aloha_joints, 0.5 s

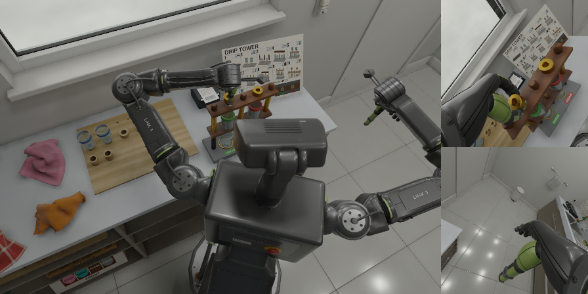R joints 113 61 -97 106 -113 104 -88, 489 -373 1134, -1 1 -100, 58 -82 -1, 96, tips 15 -12 123, 21 106 124, 4 106 125, -13 107 122, -28 104 102. L joints 114 49 -90 123 77 -95 86, 439 179 1147, -3 0 -100, -97 -25 3, 31, tips 15 -22 124, 24 -66 125, 6 -68 126, -10 -43 56, -22 -41 51. Torso joints 456. Base. Camera -262 68 1941, 51 10 -85, 23 -97 3
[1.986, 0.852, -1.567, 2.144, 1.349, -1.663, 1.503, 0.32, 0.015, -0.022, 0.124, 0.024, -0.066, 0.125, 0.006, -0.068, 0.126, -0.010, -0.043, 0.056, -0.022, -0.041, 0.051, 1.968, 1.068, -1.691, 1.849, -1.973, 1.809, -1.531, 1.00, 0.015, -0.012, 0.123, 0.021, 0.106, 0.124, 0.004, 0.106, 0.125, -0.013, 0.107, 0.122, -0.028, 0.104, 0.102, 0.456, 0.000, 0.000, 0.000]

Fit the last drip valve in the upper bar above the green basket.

[1.977, 0.846, -1.571, 2.146, 1.339, -1.660, 1.511, 0.17, 0.016, -0.039, 0.120, 0.022, -0.058, 0.123, 0.006, -0.058, 0.122, -0.010, -0.044, 0.056, -0.021, -0.041, 0.051, 1.968, 1.068, -1.691, 1.849, -1.973, 1.809, -1.531, 1.00, 0.015, -0.012, 0.123, 0.021, 0.106, 0.124, 0.004, 0.106, 0.125, -0.013, 0.107, 0.122, -0.028, 0.104, 0.102, 0.456, 0.000, 0.000, 0.000]
